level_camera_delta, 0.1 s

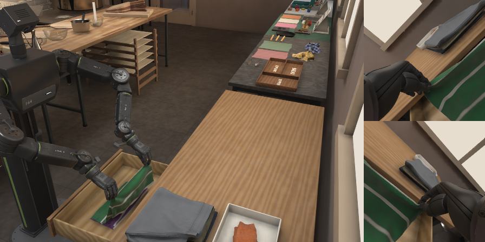R -279 955 1032, 22 97 -11, 87 -25 -42, 0, tips 14 43 101, 20 48 106, 2 43 105, -11 38 102, -23 41 91. L -163 956 1252, 21 97 -13, -84 24 48, 0, tips 10 -35 105, 18 -42 105, 3 -43 107, -11 -38 102, -24 -40 92. Base. Camera 1836, 1 49 87, 100 -1 0

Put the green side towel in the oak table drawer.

R511512494501500501500t503520487i497480491m502493496r500500500 L511512495501500501500t507463481i497521489m501512494r500499500l500499500 B500500500
